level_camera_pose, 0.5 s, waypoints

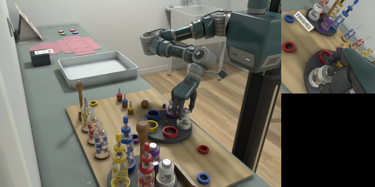R 173 529 844, 0 100 0, -76 0 -65, 51, tips 15 14 125, 23 80 126, 6 80 125, -10 39 65, -22 39 59. Base. Camera 621, 0 47 88, 100 0 0
R543632461500600500424500435051t500500500i500500500m500500500r500500500l500500500 B500500500

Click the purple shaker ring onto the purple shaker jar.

R542621460500600500427500431061t500495500i500505500m500505500r500500501
